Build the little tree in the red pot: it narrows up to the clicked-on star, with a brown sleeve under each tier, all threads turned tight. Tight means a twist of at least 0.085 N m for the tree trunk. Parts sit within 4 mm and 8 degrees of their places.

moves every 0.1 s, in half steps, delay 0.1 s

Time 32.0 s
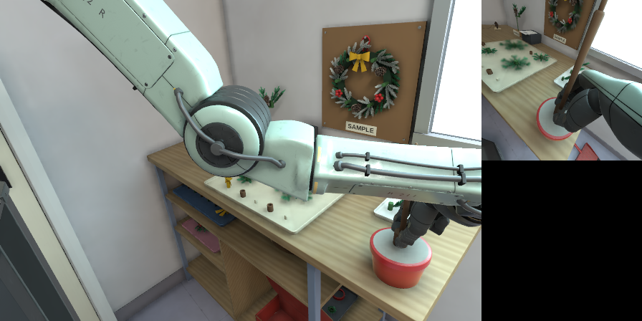C526 R569604361469593520556501583017t520537648i531573650m508573649r487550570e494533340

R495500496501568498500i498493498m499494498r500501498
R495500496501572498500t502515496r500502499
R494500498500572500500
R496500499500572500500
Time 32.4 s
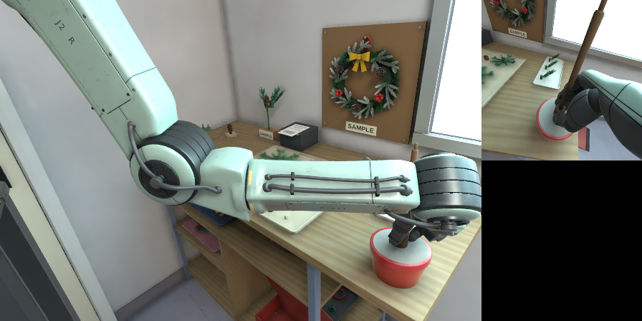C526 R568604361486593534593500538017t519537648i531573650m507573649r487552568e467546346

R496500499500566500500
R494500501500560500500
R494500501500556500500
R496500502500550500500t502514496m500495498
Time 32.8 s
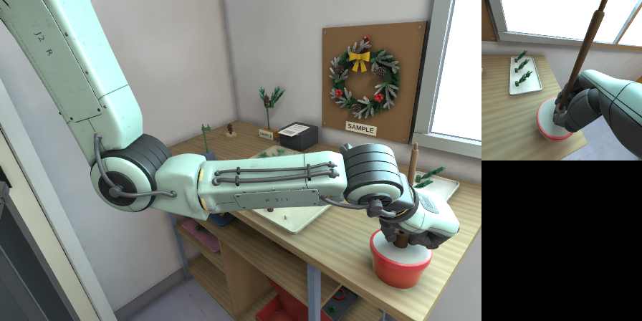C526 R568604361501593537600500497017t519537648i531573650m507573649r487552568e454549350

R496500502500546500500
R496500502500544500500t502513497
R496500502500544500500
R496500502499544502500
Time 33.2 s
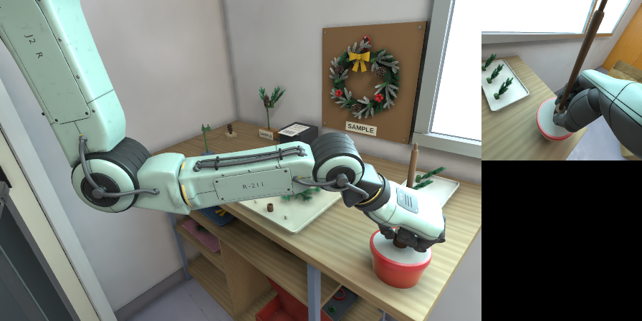C526 R568604361514593535593500462017t519537648i531573650m507574649r487552568e445550352

R496500502499544502500
R496500502500544500500
R497500503500544500500
R497500503500546500500
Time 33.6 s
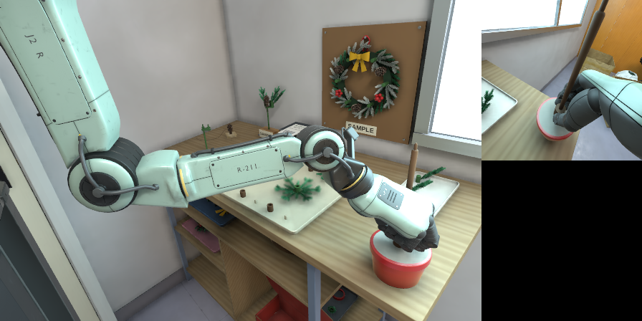C526 R568604361524593528575500434017t519537648i531573650m507574649r487552568e443550353

R497500503500548500500t502511497i499493498m500495498
R497500503500552500500
R497500503502556501500
R498500506502562501500
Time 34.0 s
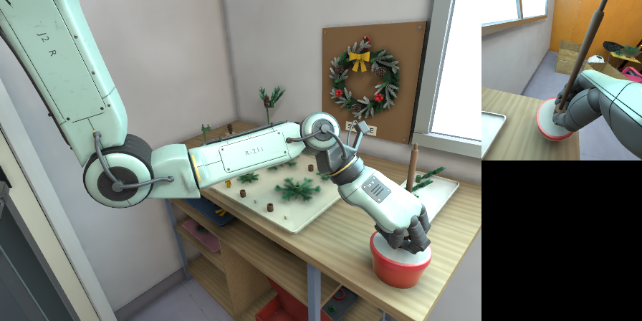C526 R568604362533593517545500411017t520537648i531573650m507574649r487552568e447550355

R499500507500570500500
R499500507499578502500
R501500508500580503500
R502500507500578503500
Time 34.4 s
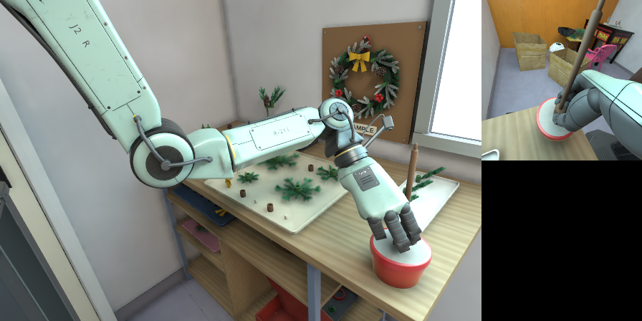C526 R568604362537593494484500401017t520537648i531573650m507574649r487552568e468545364

R501498506500568503500
R502498504502554501500
R500498503502534501500
R499498502502518501500t501508498i499495498m500497499
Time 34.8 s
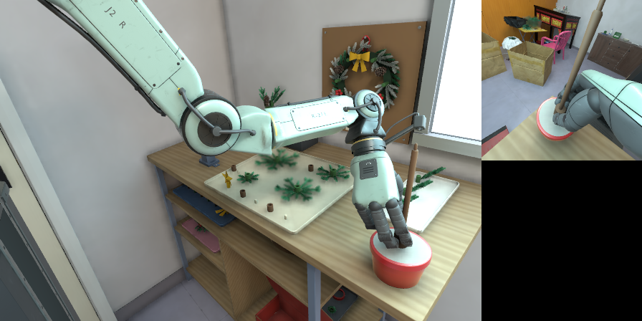C526 R568604362532593480448500415017t520537648i531573650m507574649r487552568e482539370

R500498500502502501500t500503499i500498499m500499499
R498498499502486501500t500499500i500501500m500501500
R498498499502466501500
R498500496500446500500i500501500m500501500
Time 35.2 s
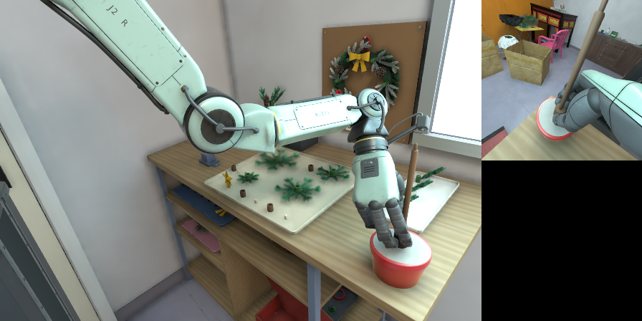C526 R568604362532593482451500413020t520535649i531575650m507575649r487552568e483538371

R497500495501430498500t500499500i500501500m500501500
R498500493501420498500t500497500i500503500m500503500
R499500492500420497500t500493500i499508500m500507500r500498503
R501500493500426497500t500495500i499507500r500499506
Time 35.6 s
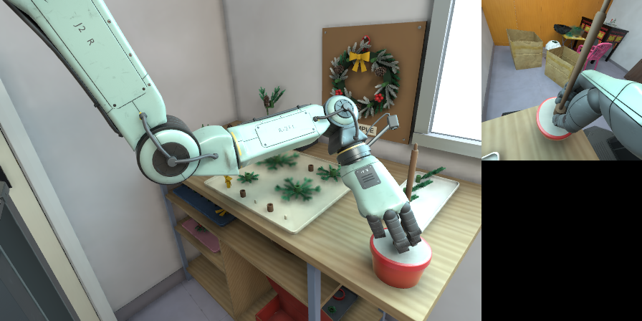C526 R567604362536593504510501401027t520532649i531579650m507578650r487552568e459548360

R501500496500430497500t500498500i500504500m501504500r500499506
R501500496500438497500r500499507
R501502496501446498500i500499500r500498505
R503502497501450498500r500498505
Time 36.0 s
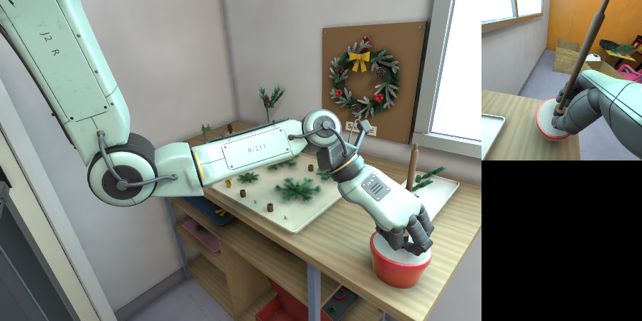C526 R568604362531593519551500414033t520530649i531583650m508582650r487550576e448550355

R504502495501452498500
R504500495501454498500
R503500497501454498500
R503500497500456500500
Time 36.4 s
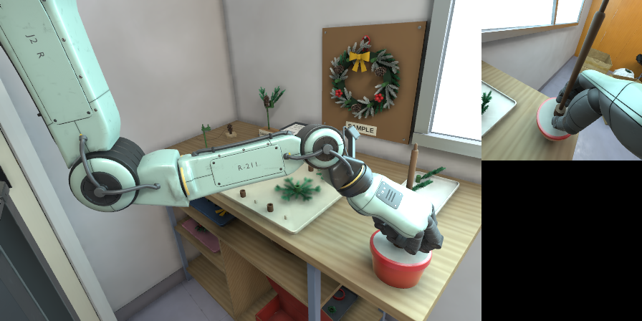C526 R568604361523593529578500438033t520530649i530582650m508582650r487548580e443550353

R503500497500456500500
R504500498500456500500
R504500498500456500500
R504500498500456500500
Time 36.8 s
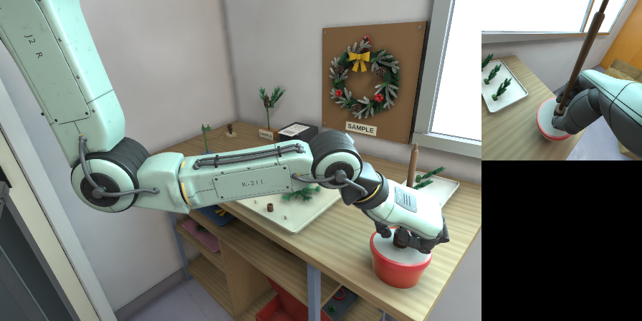C526 R568604361512593535595500467033t520530649i530582650m508582650r487548580e445550352

R504500498500454500500
R503500500500452500500
R504500501501448498500
R506500499500442500500
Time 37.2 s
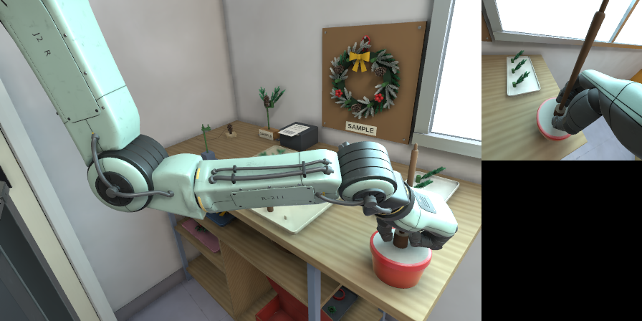C526 R568604361499593537600500503033t520530649i530582650m508582650r487548580e453549350

R506500499500440500500
R507500501502434501500
R506500502500426503500
R506498502499426502500
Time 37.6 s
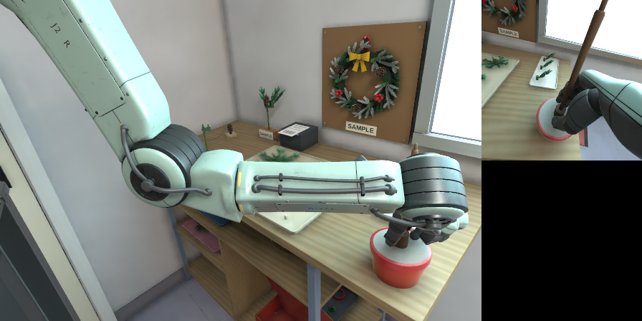C526 R569604361479593531583500555033t520530649i530582650m508582650r487548580e475543343

R505498504500432500500
R502498504500438500500
R502500504499444502500t500502500i500496500m500498500
R502500504499450502500t500504500i500494500m500496500
